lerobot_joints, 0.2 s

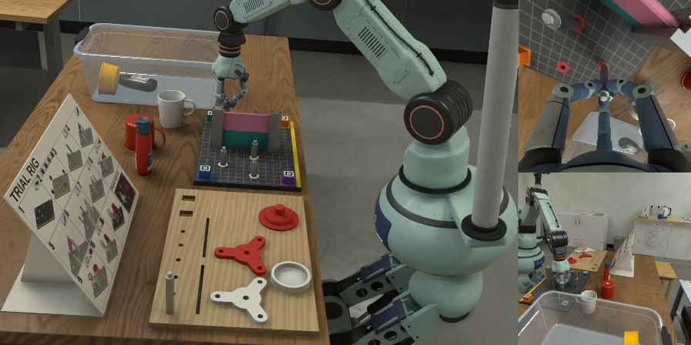R joints 39 40 76 8 56 -43, 441 -377 106, 0 0 -100, 100 0 0, 10, tips 0 -13 145, 10 6 145, -13 7 145. Torso joints 204. Base. Camera 416 1236 862, -5 -85 -52, -100 0 8
{"j1.pos": 39.3, "j2.pos": 40.1, "j3.pos": 76.1, "j4.pos": 7.9, "j5.pos": 56.3, "j6.pos": -43.4, "grip.pos": 7, "thumb_x.pos": 0.0, "thumb_y.pos": -12.8, "thumb_z.pos": 145.3, "index_x.pos": 9.6, "index_y.pos": 5.7, "index_z.pos": 144.7, "middle_x.pos": -13.2, "middle_y.pos": 6.6, "middle_z.pos": 145.3, "t1.pos": 204.1, "forward.pos": 0.0, "left.pos": 0.0, "turn_left.pos": 0.0}

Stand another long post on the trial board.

{"j1.pos": 39.2, "j2.pos": 39.9, "j3.pos": 76.4, "j4.pos": 7.3, "j5.pos": 56.3, "j6.pos": -42.9, "grip.pos": 0, "thumb_x.pos": 0.0, "thumb_y.pos": -1.6, "thumb_z.pos": 139.5, "index_x.pos": -3.0, "index_y.pos": -1.3, "index_z.pos": 138.1, "middle_x.pos": 1.4, "middle_y.pos": -2.8, "middle_z.pos": 136.8, "t1.pos": 203.9, "forward.pos": -0.2, "left.pos": -0.1, "turn_left.pos": 0.0}
